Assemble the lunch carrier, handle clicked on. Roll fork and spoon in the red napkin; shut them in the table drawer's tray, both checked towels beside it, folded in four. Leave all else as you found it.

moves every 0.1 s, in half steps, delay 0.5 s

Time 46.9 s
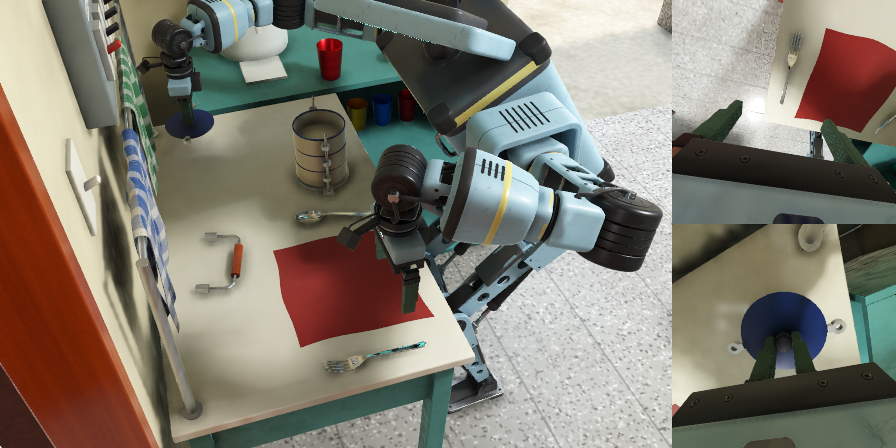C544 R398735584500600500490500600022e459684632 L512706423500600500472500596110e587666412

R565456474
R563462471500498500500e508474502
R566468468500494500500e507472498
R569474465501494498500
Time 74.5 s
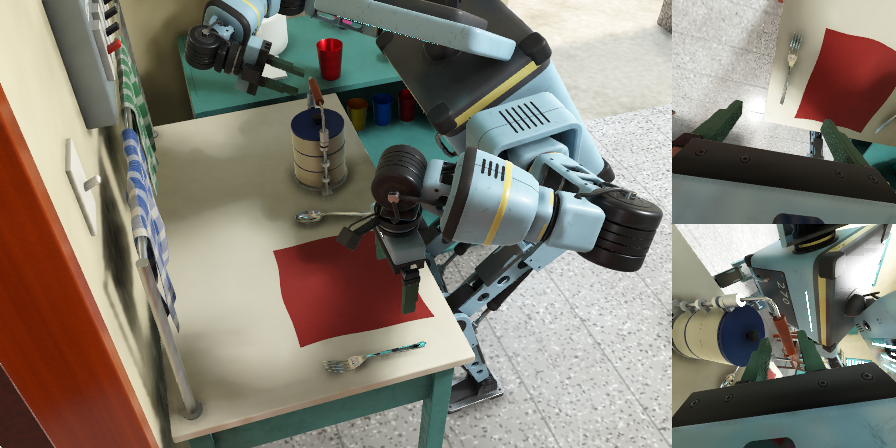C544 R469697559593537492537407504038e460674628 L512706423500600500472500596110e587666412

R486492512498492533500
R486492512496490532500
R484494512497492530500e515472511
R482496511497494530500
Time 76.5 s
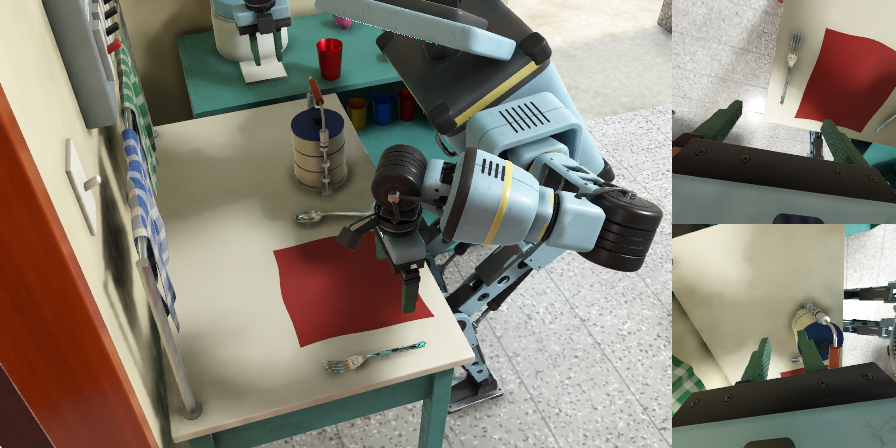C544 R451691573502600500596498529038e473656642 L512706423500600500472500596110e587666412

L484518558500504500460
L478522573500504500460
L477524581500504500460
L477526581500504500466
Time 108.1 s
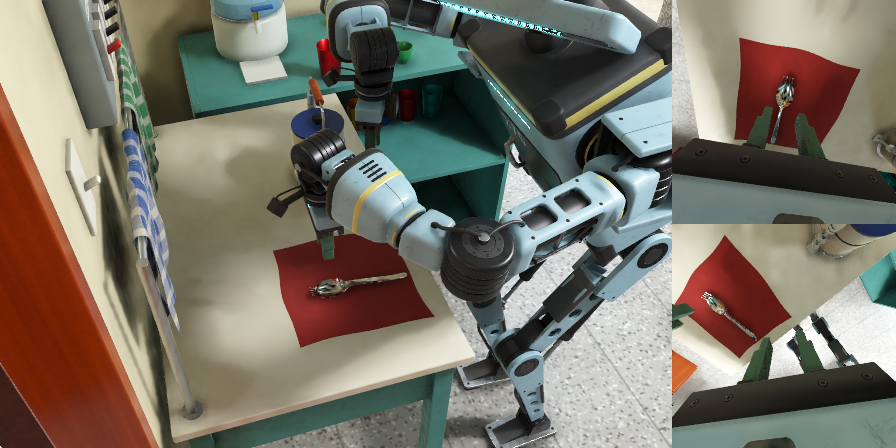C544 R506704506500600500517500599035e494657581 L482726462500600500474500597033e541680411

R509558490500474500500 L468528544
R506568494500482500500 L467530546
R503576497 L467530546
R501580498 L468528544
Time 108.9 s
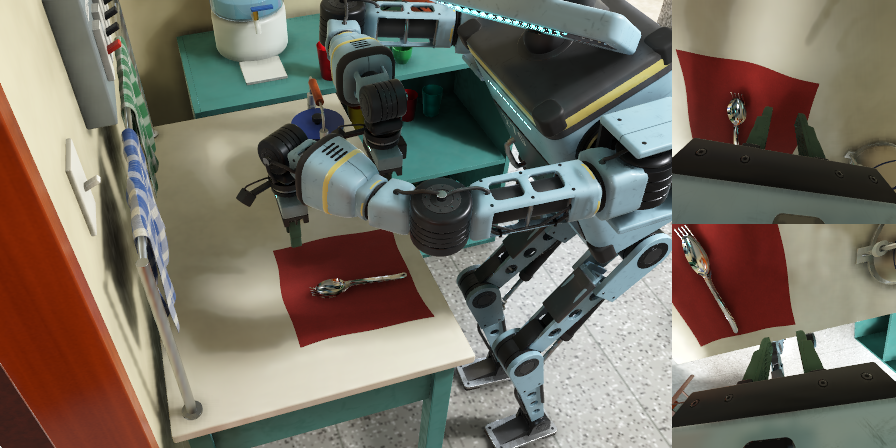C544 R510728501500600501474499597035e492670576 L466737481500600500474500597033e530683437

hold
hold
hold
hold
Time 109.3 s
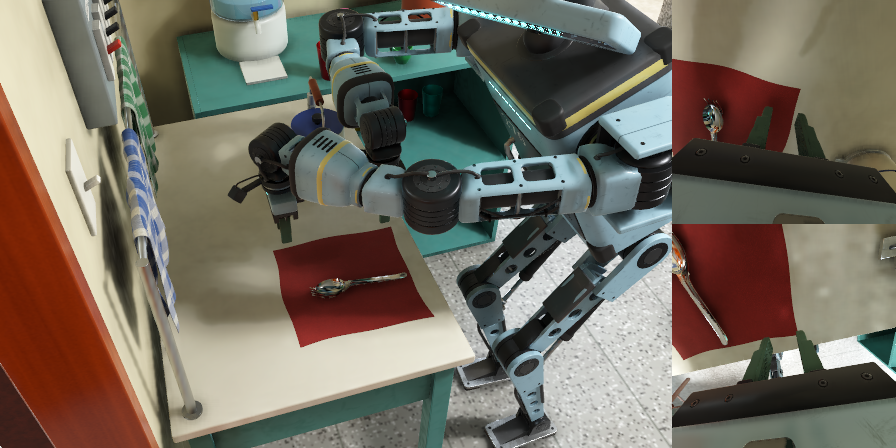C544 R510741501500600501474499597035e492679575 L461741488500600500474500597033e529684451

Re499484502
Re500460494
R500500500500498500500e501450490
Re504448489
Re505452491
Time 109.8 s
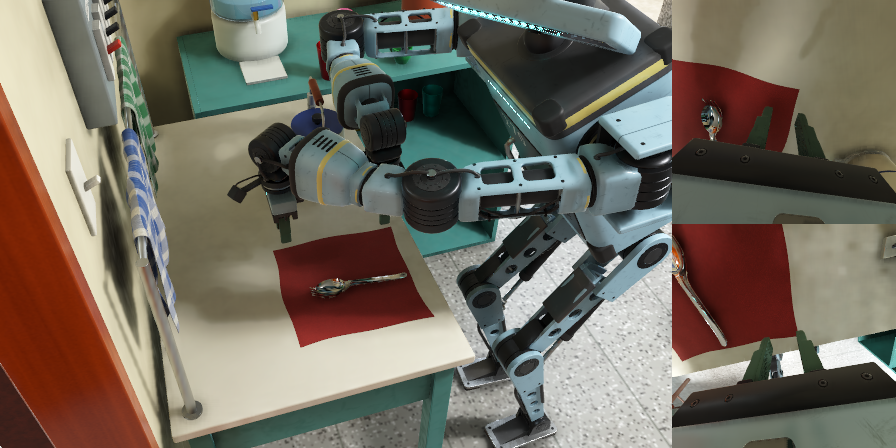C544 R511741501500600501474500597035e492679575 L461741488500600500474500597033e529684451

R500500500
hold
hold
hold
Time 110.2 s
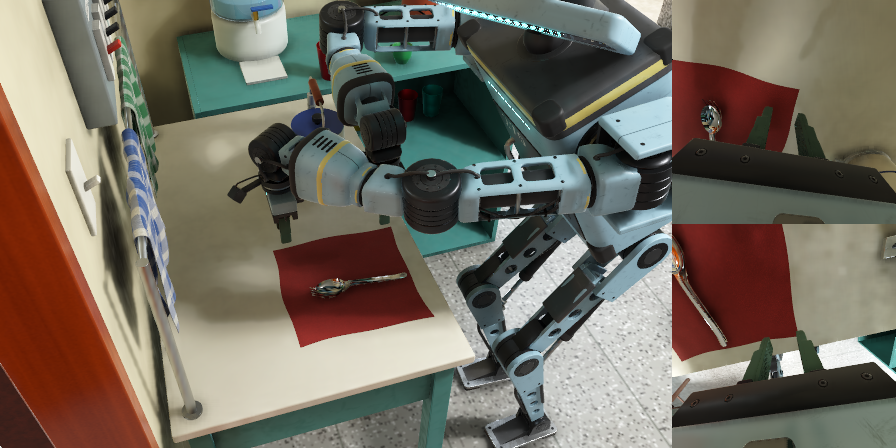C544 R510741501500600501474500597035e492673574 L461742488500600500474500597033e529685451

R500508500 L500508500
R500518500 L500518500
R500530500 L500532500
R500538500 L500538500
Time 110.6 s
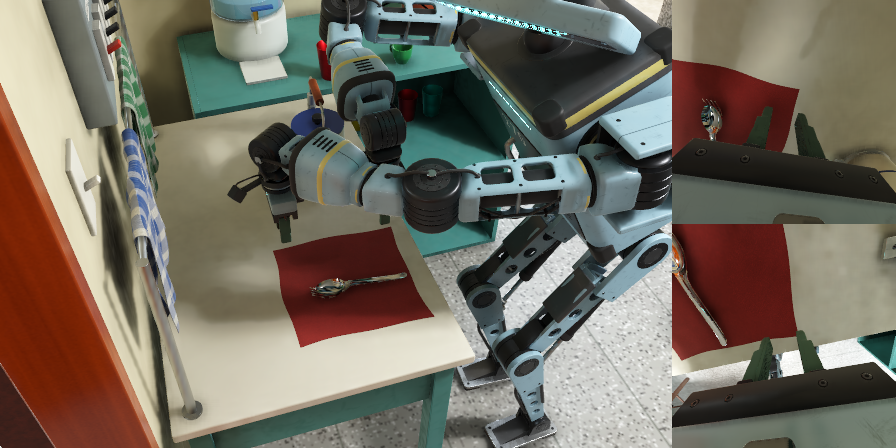C544 R511741501500600500474500596035e492666573 L461741488500600500474500597033e529684451

R501540498e499518491 L500540500
R501540498e499516496 L500540500500498500500
R500532500e500516494 L500532500
R500522500 L500522500
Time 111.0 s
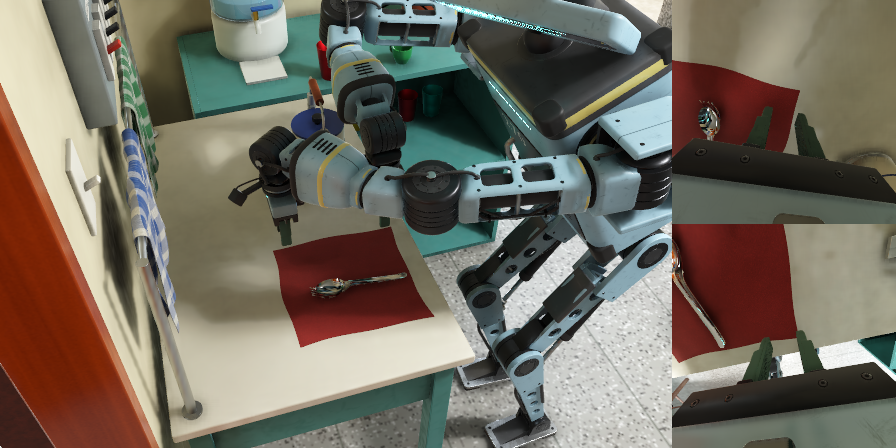C544 R510744501500600500474500596035e492668573 L461744488500600500474500597033e529685452

R502514501500502500500
L498500499
R500500500
hold
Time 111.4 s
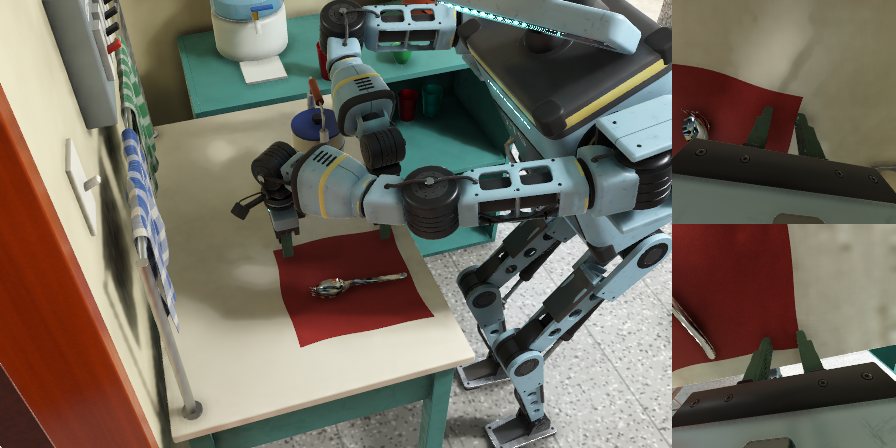C544 R511752501500600500474500596035e492672571 L461752488500600500473500596033e529690453

hold
R500502500 L500502500
R500504500 L500506500
R500506500 L500508500
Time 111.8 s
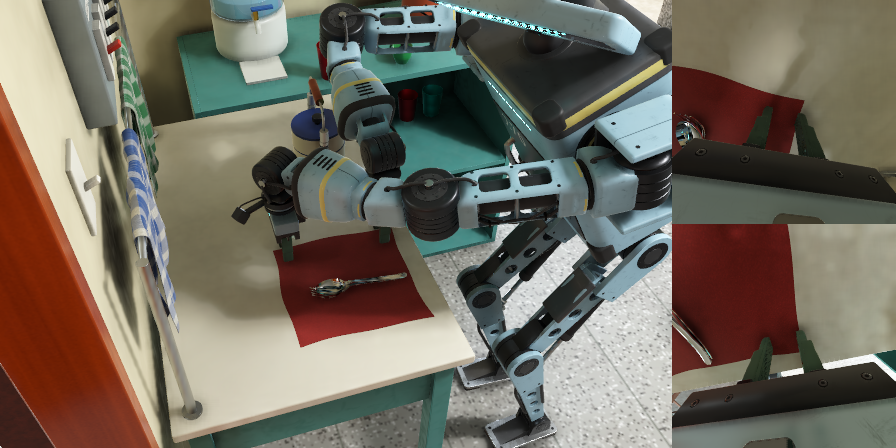C544 R511755501500600500474500597035e492674571 L461755488500600500473500596033e530691454

R500506500 L500506500
R500506500 L500506500
R500506500 L500506500
R500504500 L500504500
L500502500
hold
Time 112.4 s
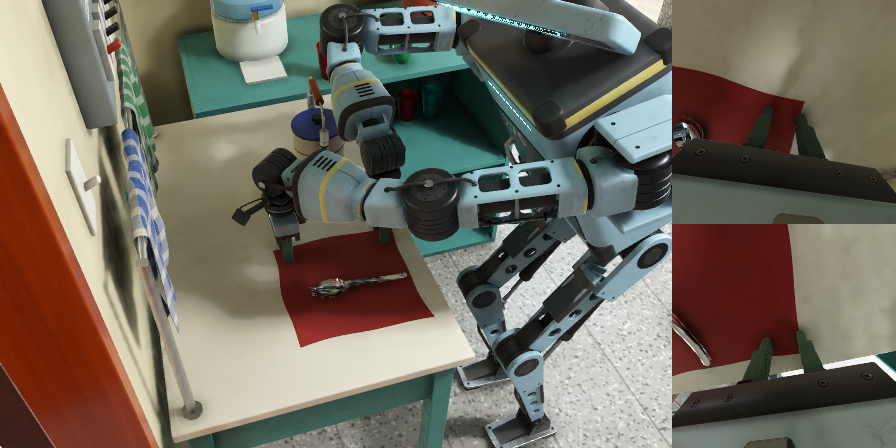C544 R511756501500600500474500597035e492674571 L461756488500600500473500596033e530692454

hold
R500504500 L500502500
L500504500
R500506500 L500506500
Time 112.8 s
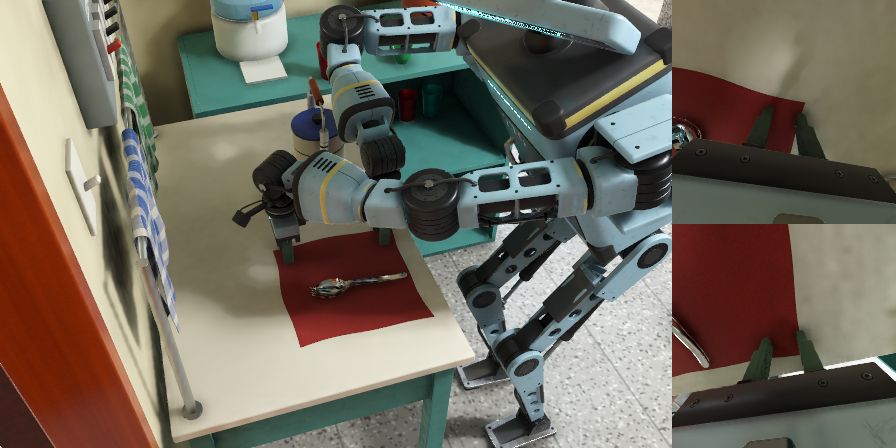C544 R511756501500600500474500597035e492675571 L461757488500600500473500596033e530692455

hold
R500506500500500500494 L501506498501500498495
R501506498
R501506496500500500496 L501506496500500500496
R502506494 L502506494
R502506494500500500495 L502508492500500500495
R502506494 L502506492
R502506494500500500495 L502506492501500498496
R502506494 L500508492
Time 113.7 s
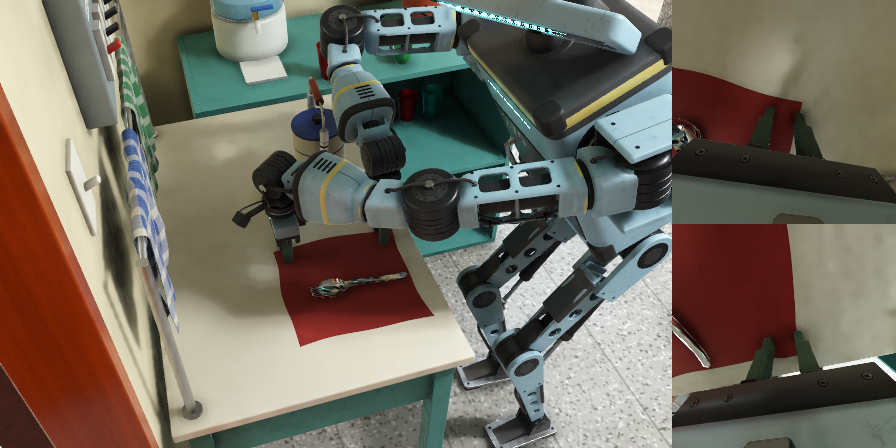C544 R511756501500600500474500597029e492675570 L461757488500600500473500596028e530693455

R501506496498500499495 L500508492498500499495
R501506496 L500506492
R504506495501500498494 L501506490500500500494
R504506493501500498494 L502508488500500500494
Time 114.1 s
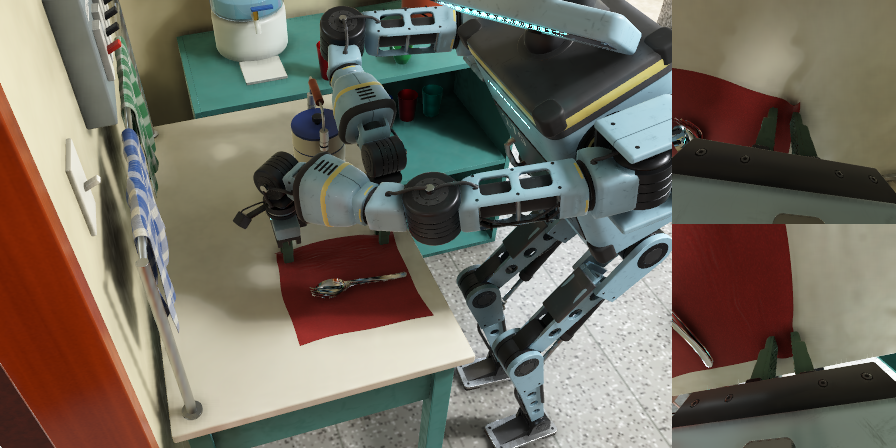C544 R511756500500600500474500597021e492675569 L461757488499600501474499596019e530693452

R502506492500500500495 L503508490501500498495
L502506492499498498495
hold
hold
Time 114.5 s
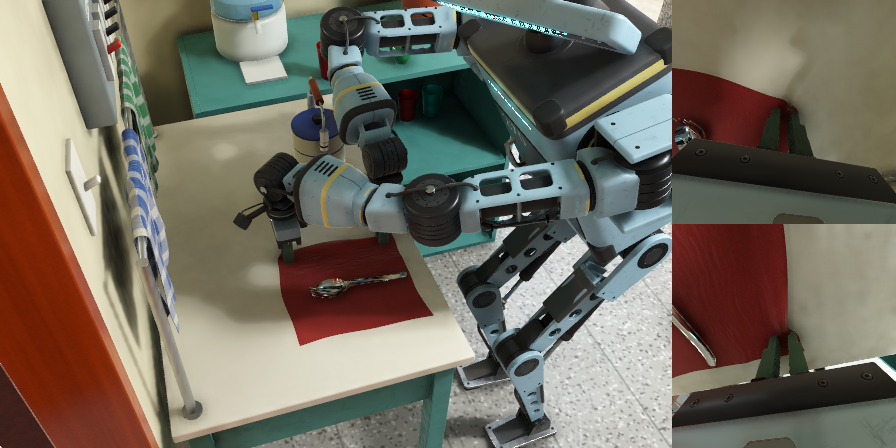C544 R511756499499600499474500597013e492675569 L462757487500600500474500597013e530693452

L499508496
L499508496500500500500
hold
R500506500501500498500
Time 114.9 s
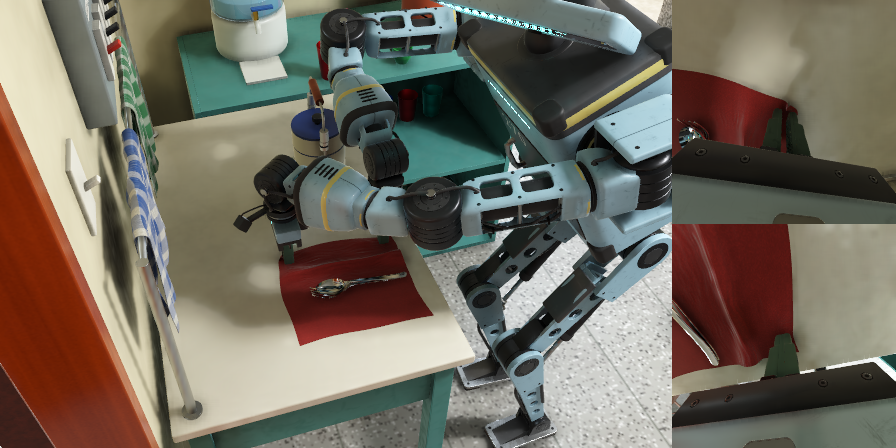C544 R511756498499600500474500597000e492675567 L462757486500600501474499596008e530693450

hold
hold
R501496498 L500498494
R501488496 L502488492
R502480494 L502478494
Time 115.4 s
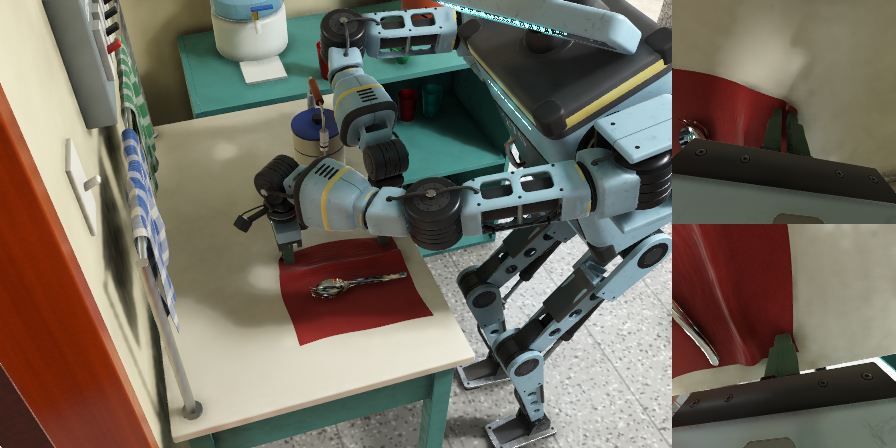C544 R511756498499600500474500597000e492675567 L462757485500600501474499596008e530693450

R503478497 L501478496
R502486499 L501486498
hold
hold
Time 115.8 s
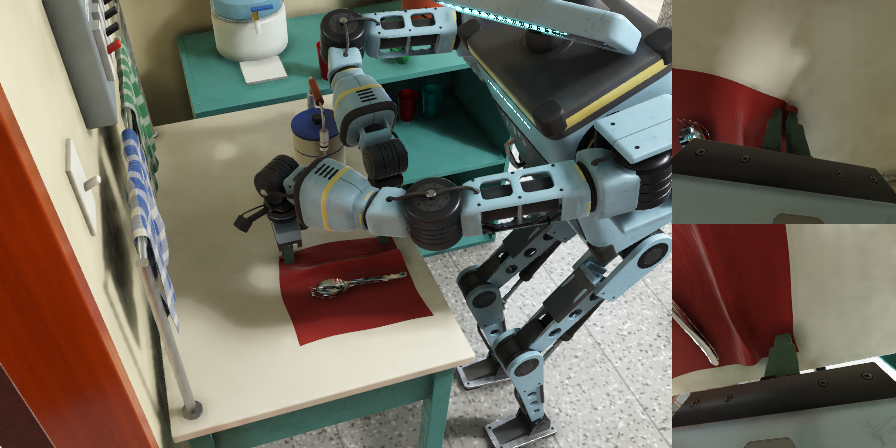C544 R512756498500600500474500597000e492675567 L462757485500600501474499596008e530693449

R500500500 L500500500
R500500500500500500540
R498502501500500500540
R496504501500500500540
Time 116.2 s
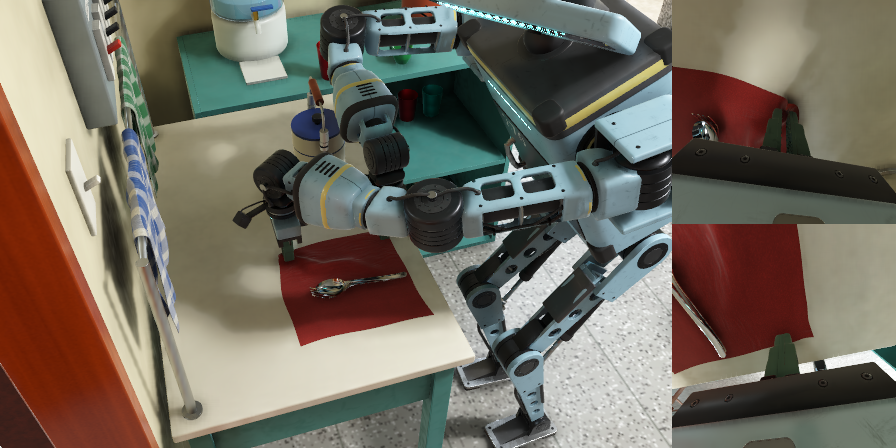C544 R512752497500600500474500597000e492673567 L462753484500600501473500596008e530692447

R495506503500500500527
R493506504
R493506504
R493504502
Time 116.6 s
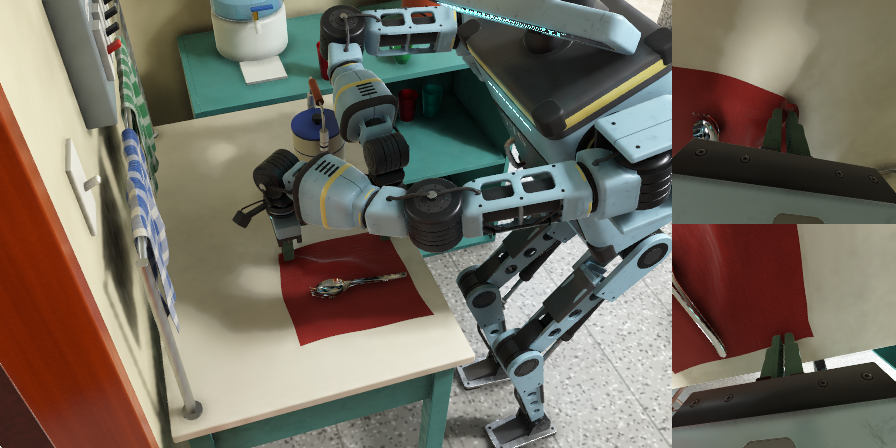C544 R512752497500600500474500597005e492673567 L462753484500600501473500596008e530691447

hold
hold
hold
R500504500
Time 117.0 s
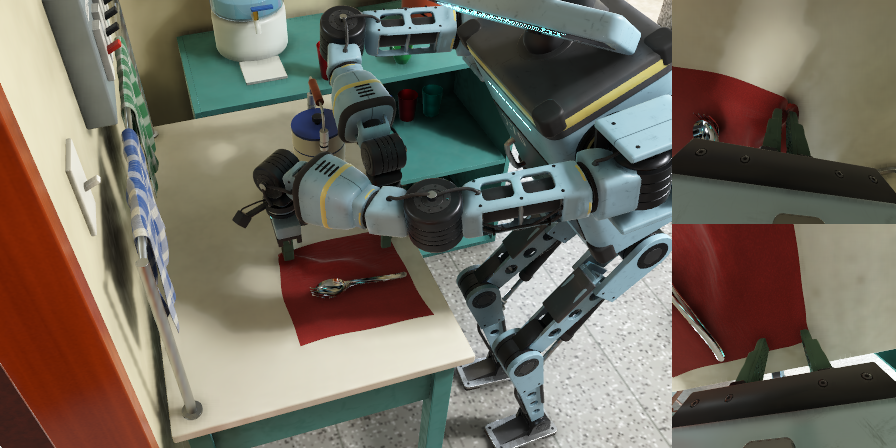C544 R510753497500600500474500597046e492674568 L462753484500600501473500596008e530691447

R500514500
R500520500
R500514500
R500510500
hold
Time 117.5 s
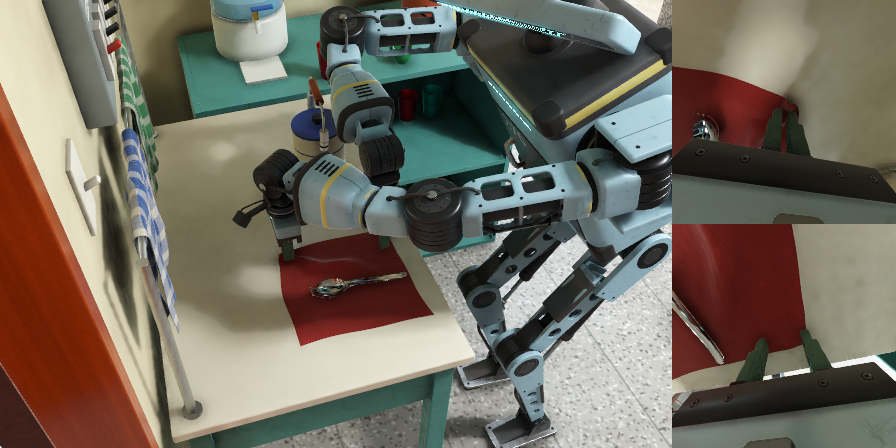C544 R510754498500600500474500597046e492674568 L462753484500600501473500596008e530691447

hold
hold
R500508500500500500494
hold
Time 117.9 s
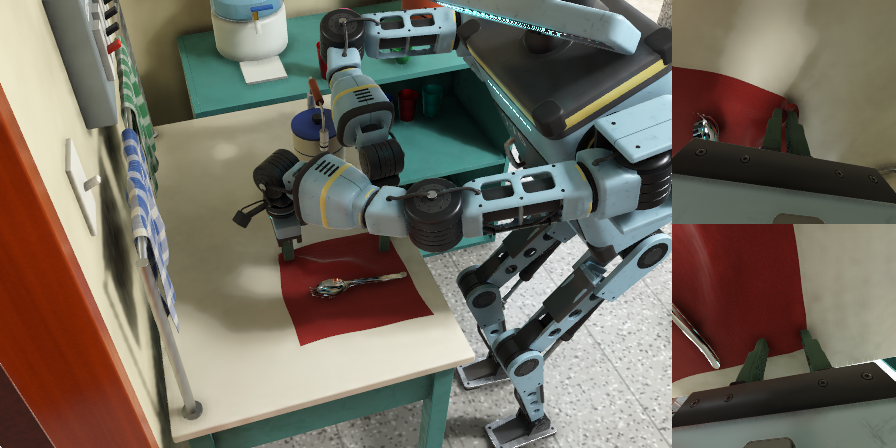C544 R510756498500600500474500597046e492676568 L462753484500600501473500596008e530691447

R500506500
hold
R500508500500498500495
hold
R500506500
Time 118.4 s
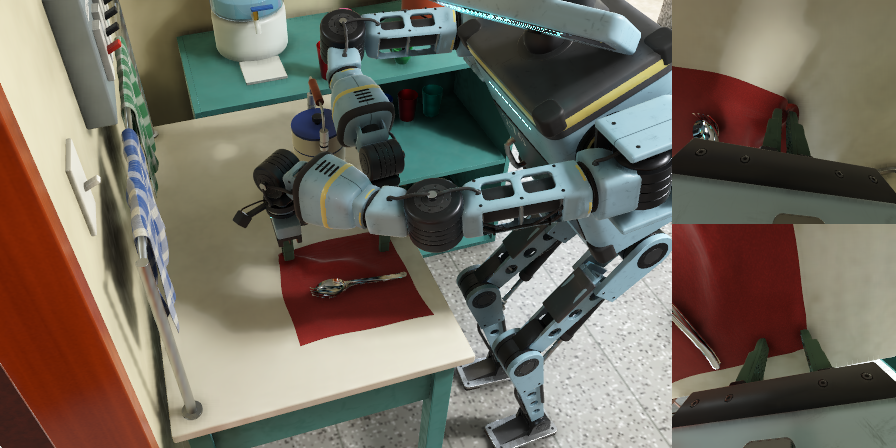C544 R510756498500600500474500597044e492676568 L462753484500600501473500596008e530692447

hold
R500508500500500500495
hold
hold
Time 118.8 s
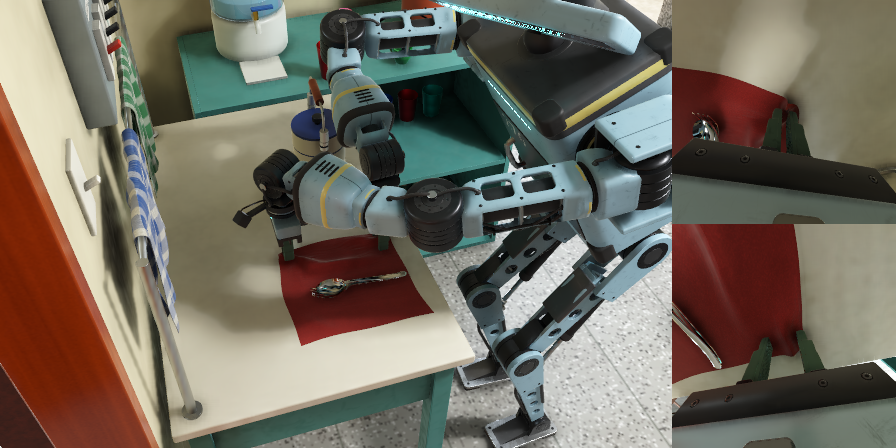C544 R510756497500600500474500597036e492676568 L462753484500600501473500596008e530692447

R501506502
R501506502500500500495
hold
R500508500
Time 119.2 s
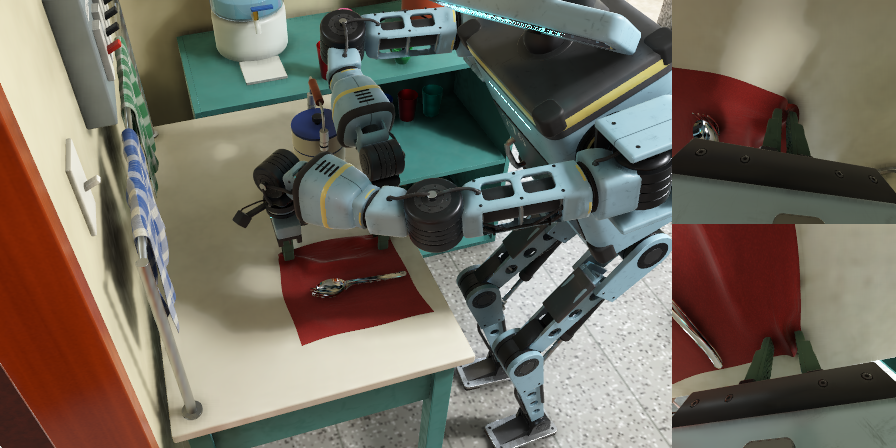C544 R510756497500600500474500596031e492676567 L462753484500600501473500596008e530691447

hold
R500508500501500498495
hold
R499506502
hold
R500508500500500500495
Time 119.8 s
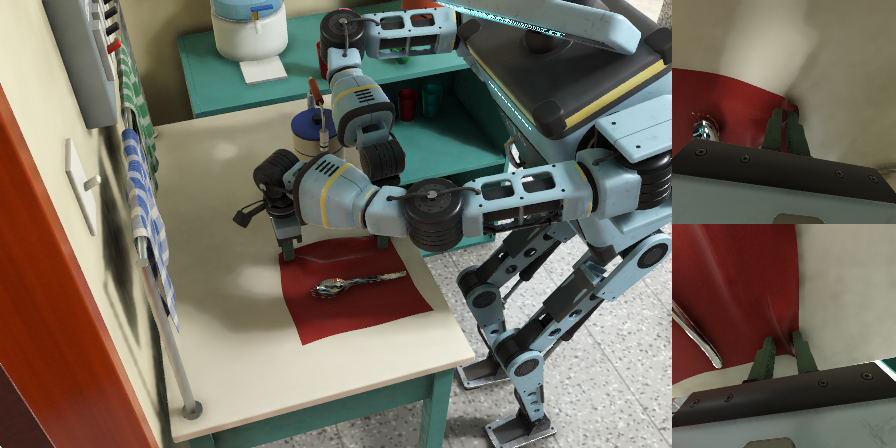C544 R510756497499600500474500596026e492676568 L462753484500600501473500596008e530691447

hold
hold
hold
R500506500500500500495
hold
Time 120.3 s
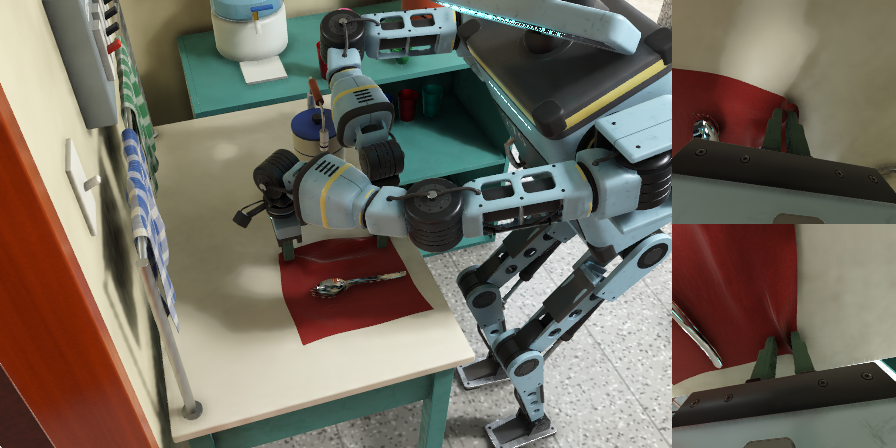C544 R510756497500600500474500596021e492676568 L462753484500600501473500596008e530692447

hold
R499508502
R499508502500500500494
R499508502500502500494
hold
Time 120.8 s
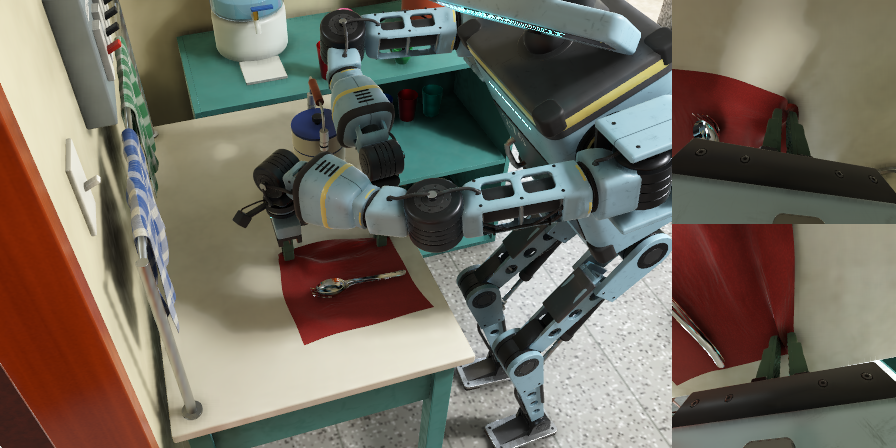C544 R510756497500600500474500596012e492676567 L462753484500600501473500596008e530692447

R502506501500500500500
hold
R500508500
hold
hold
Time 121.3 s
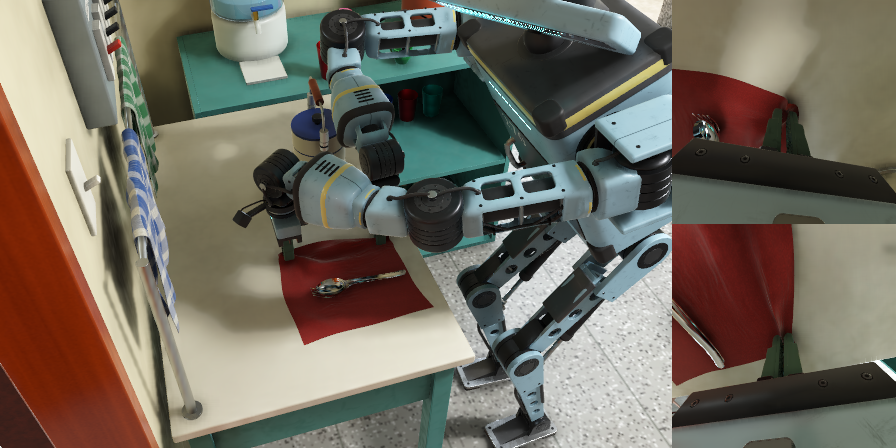C544 R510756498500600500474500597003e492676568 L462753484500600501473500596008e530691447

R500506500
hold
hold
hold
R500508500
hold
hold
R500506500
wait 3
R500508500
hold
hold
R500506500
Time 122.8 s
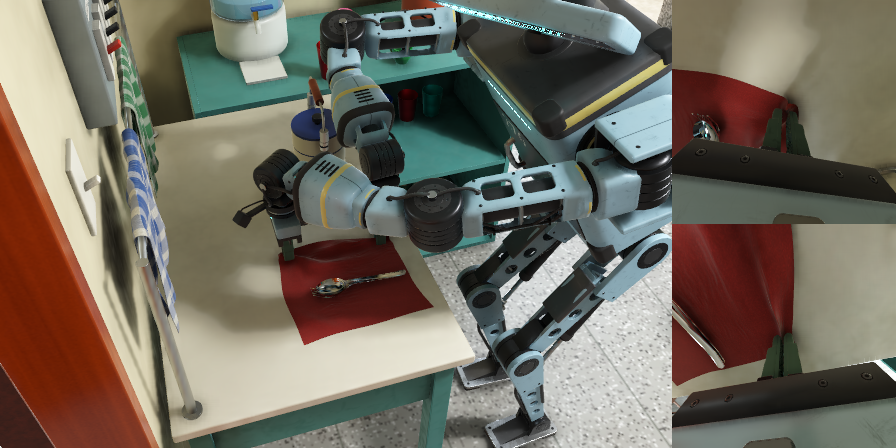C544 R510756498500600500474500597003e492676568 L462753484500600501473500596008e530691447

hold
hold
hold
R500508500
hold
hold
R500506500
hold
hold
hold
R500508500
hold
hold
R500506500
hold
hold
hold
hold
R500508500
hold
hold
R500506500
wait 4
R500508500
hold
hold
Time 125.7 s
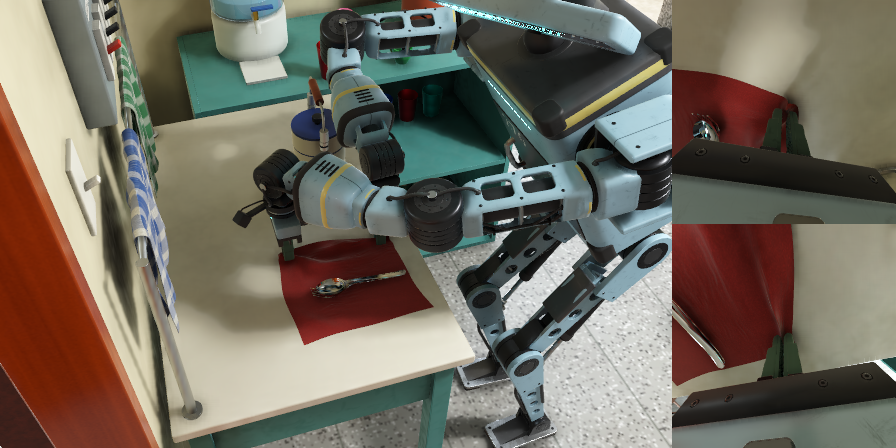C544 R510756498500600500474500597003e492676568 L462753484500600501473500596008e530692447

R500506500
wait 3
R502496499 L501488496502500501500
R503484497 L502474492504500501500
R502472492502500501500 L502466488506500502500
R505468489 L504466487508500502500
R507468485504500501500 L505466483508500502500
R506468481 L507466477508502502500
R508470473504500501500 L509466471510502503500
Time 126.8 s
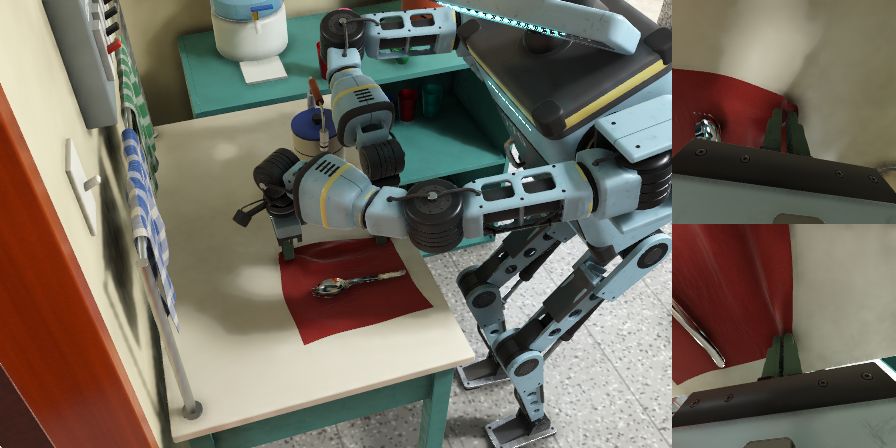C544 R510756497500600500474500597003e492676568 L463751484500600501473499596008e530691446

R511472470504500499500 L510468467511500504500
R513474464504500499500 L512474462512500502500
R514478460506500502500 L513478458512500502500
R514484454 L513484456511500504500
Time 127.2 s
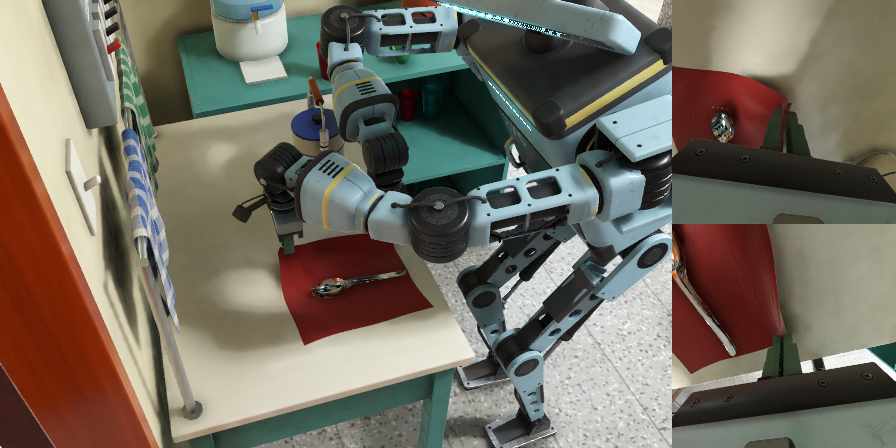C544 R511749495499600502474498597003e492672565 L463743480498600507474493596008e531689439

R515488452504500501500 L513490452511500504500e525502445
R517496453506500502500 L513500452512500502500e528504448
R517502453 L514506454512500502500
R514508454504500501500 L513512456511500504500
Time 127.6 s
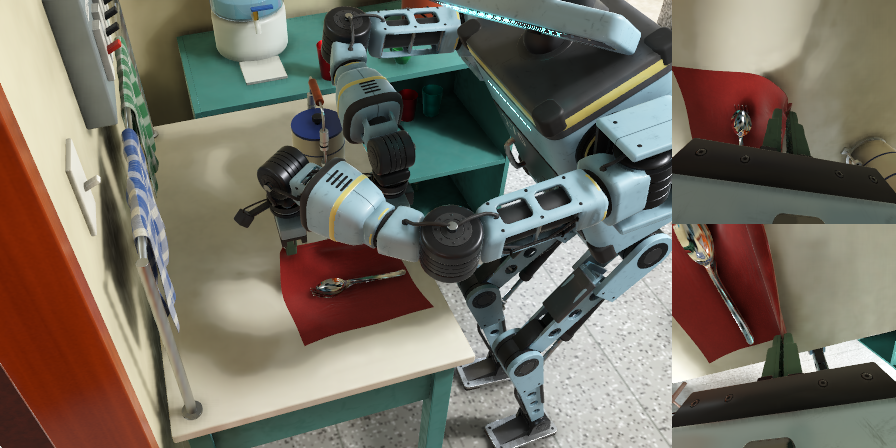C544 R513743488499600505474495596003e494669558 L466737473496599515474485595008e534688427

R513514458504500501500 L511518457511500504500
R512520462504500501500 L509526463511500504500
R511522466504500501500 L508532467510500503500
R509526471504500501500 L508536473510500503500
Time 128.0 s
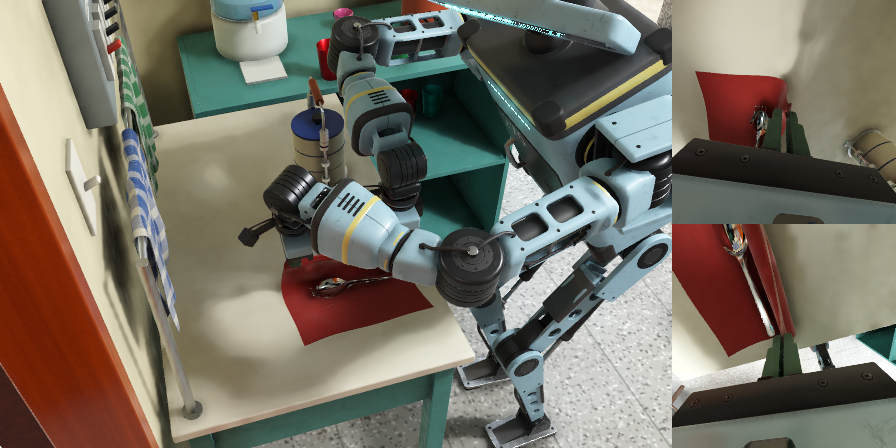C544 R517741477498600509474490596003e498669546 L468735462494597524475476594008e539689415

R507530477504500501500 L506536479510500503500
R506530481 L503538482508500502500
R504530487501498502500 L502540486506500502500
R503528490 L502536492506500502500
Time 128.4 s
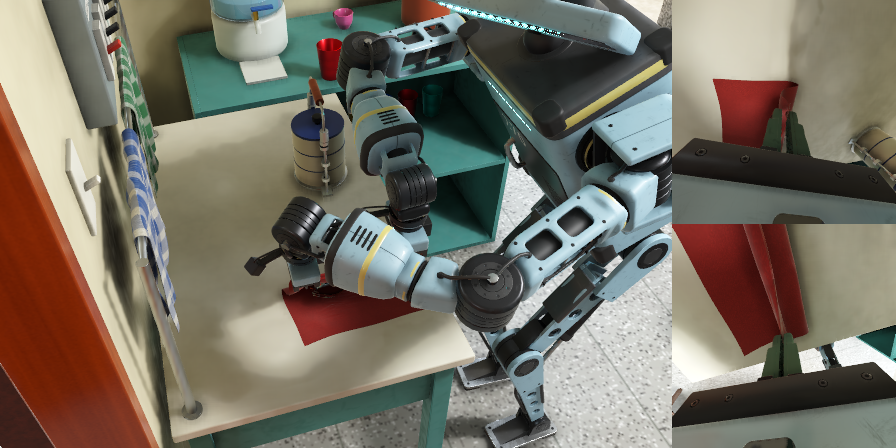C544 R519744469497599512474488596003e502671535 L471739454492595531475468591008e546694407

R502524494502500501500 L502532494506500502500
R501516498 L501520498
L500506500
hold
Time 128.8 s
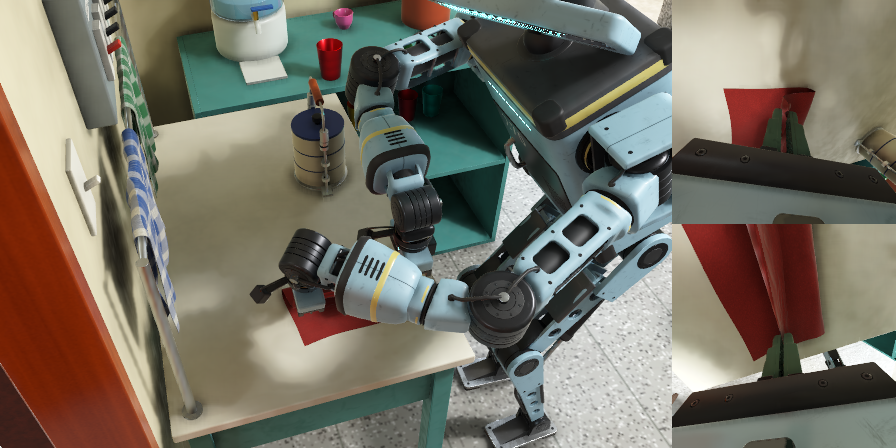C544 R521750463496599515474485595003e506676528 L472748449490592538476461589008e550699403

hold
hold
hold
Re497520503
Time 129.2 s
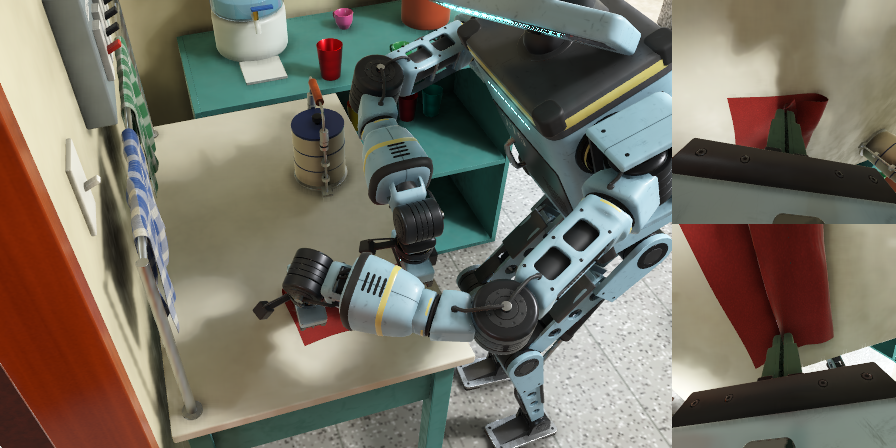C544 R521755462496599516474483595003e508679526 L472753448489591541476458588002e552703403

R501500498500500500516e498534506 L500500500500500500516
R501500496e502530501 L501500496
R502498492500500500518e506518495 L502500492500500500514
R505500489e507512492 L504500489
R504496489 L504494487
R502490492 L504484489
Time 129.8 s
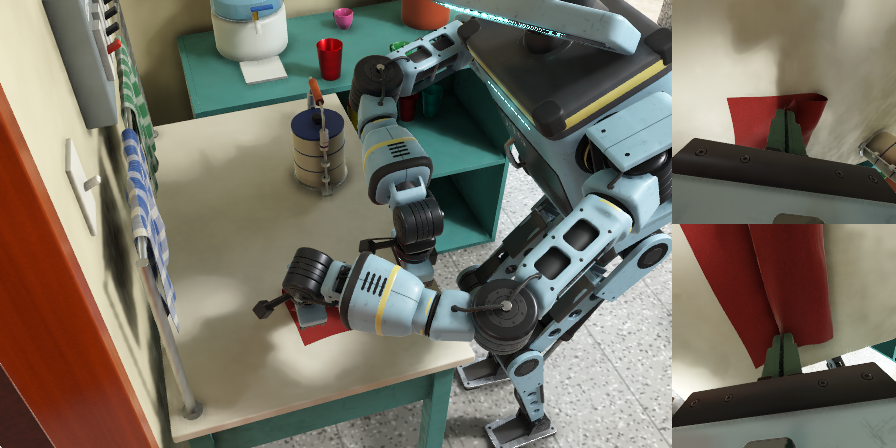C544 R521755462496599516474483595003e508680526 L472753448489591540476458588002e552703403

R501482496 L503474490
R501474498 L506462487e505476485
R501468498500500500536 L513452479498500499500
R498464499498500499500 L522454469489498496500
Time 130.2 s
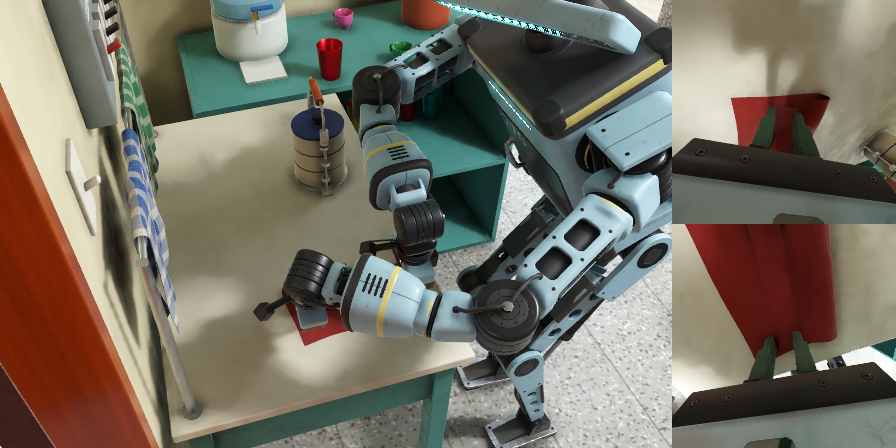C544 R522755461496599516474483595025e509685526 L473753447489591540476458588024e553703402

R498464501494500498500 L531462461477498493500
R494466506490500497500 L538468457469498491500
R491466510489500496500 L541470454467498490500
R488468511487502496500 L541470454469498491500
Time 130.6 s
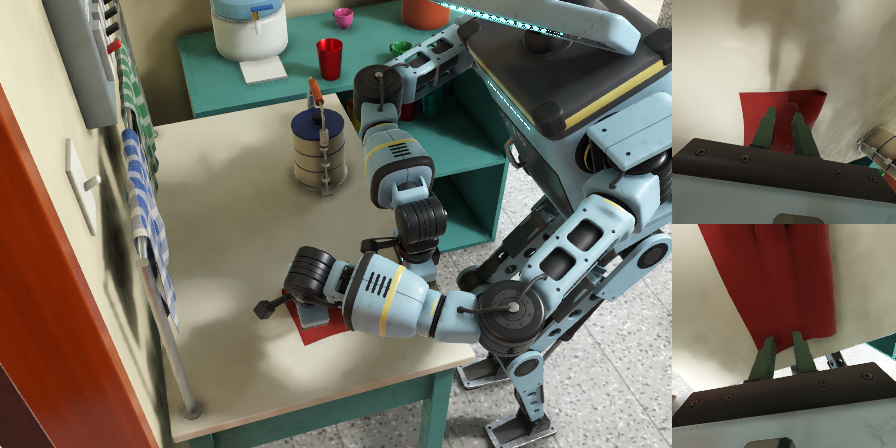C544 R522751460496599516474483595025e509683525 L474748444489591540476458588024e554700400

R490468512487502496500 L539470453471498491500
R491474510489500496500 L535474461476498490500
R494480506490500497500 L526480470481498492500
R497490503 L515490484489498496500
